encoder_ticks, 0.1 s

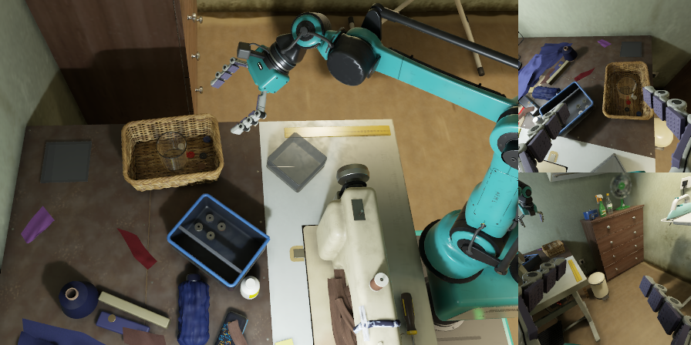R joints 23 4 141 79 87 116, 446 -81 250, 43 88 -20, 77 -48 -42, 116. L joints 51 14 99 -41 67 -114, 291 749 315, -23 68 -70, 95 32 0, 116. Torso joints 20. Camera -305 751 1227, 43 -7 -90, -5 -100 5
2308,2094,3655,2942,3033,3366,116,2633,2208,3176,1584,2813,753,116,20

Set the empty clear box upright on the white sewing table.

2307,2094,3655,2942,3032,3367,116,2645,2248,3163,1588,2805,743,116,20
